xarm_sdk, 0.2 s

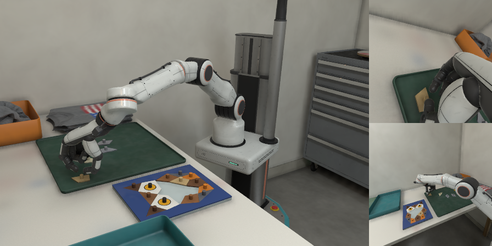R 828 -99 26, 2 -5 -100, 32 -95 5, 6, tips 24 47 154, 25 86 157, 9 62 105, -14 57 94, -31 55 85. Base. Camera 1448 772 575, -75 -56 -35, -60 80 1
arm.set_servo_cartesian([828.1, -99.1, 25.6, 177.0, 0.1, 18.5])
arm.set_gripper_position(37)
arm.move_thumb(23.9, 46.7, 154.4)
arm.move_index(25.2, 86.3, 156.8)
arm.move_middle(9.1, 61.5, 105.3)
arm.move_ring(-14.3, 57.1, 93.7)
arm.move_little(-30.5, 55.4, 84.6)
base.move(0.0, 0.0, 0.0)

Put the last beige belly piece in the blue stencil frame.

arm.set_servo_cartesian([827.6, -98.9, 20.1, 177.0, 0.1, 18.5])
arm.move_thumb(24.0, 47.1, 154.4)
arm.move_index(24.9, 85.7, 156.6)
arm.move_middle(9.0, 61.7, 105.3)
arm.move_ring(-14.3, 57.0, 93.6)
arm.move_little(-30.1, 55.8, 84.7)
